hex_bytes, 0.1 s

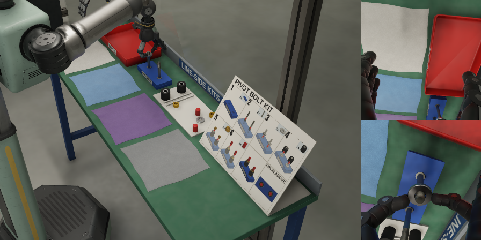R -141 1126 1814, 0 100 0, 61 0 79, 29, tips 0 -25 129, 23 90 139, 0 22 130, -23 88 141. L -398 1003 2024, 0 100 -1, 85 1 52, 126, tips 0 76 145, 23 -74 147, 0 -74 147, -23 -74 147. Base. Camera 1224, 0 64 77, 100 0 0

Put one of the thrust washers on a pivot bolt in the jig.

8037FC825800800800E23800800800800800800800800800800800800800800800800800800000800800800800800800800800800800800800800800800
